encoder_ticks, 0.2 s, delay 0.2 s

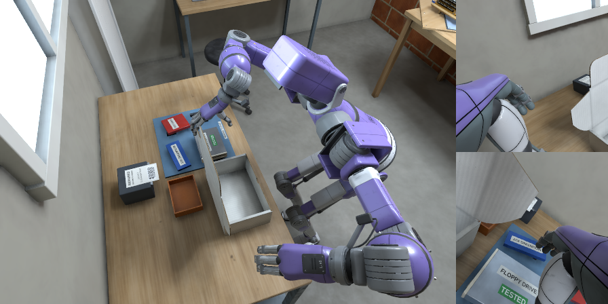R joints 140 44 -83 126 -108 88 -104, 491 -81 119, 2 0 -100, 99 10 2, 96, tips 15 -23 117, 21 117 118, 4 117 119, -12 118 115. L joints 144 88 -57 78 112 -92 -1, 428 480 298, 19 -40 -90, -96 11 -26, 66, tips 15 -7 125, 21 -87 125, 4 -87 125, -12 -88 122. Torso joints 283. Base. Camera 569 674 938, -11 -61 -79, -98 20 -2
3644,2545,1099,3480,814,3054,870,96,15,-23,117,21,117,118,4,117,119,-12,118,115,3682,3053,1394,2940,3322,998,2040,66,15,-7,125,21,-87,125,4,-87,125,-12,-88,122,283,0,0,2048

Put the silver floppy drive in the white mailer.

3588,2542,1064,3482,737,3021,885,96,15,-19,118,21,115,118,4,115,119,-12,115,117,3682,3054,1394,2940,3322,998,2040,66,15,-6,124,21,-88,125,4,-87,125,-12,-89,122,283,0,0,2048
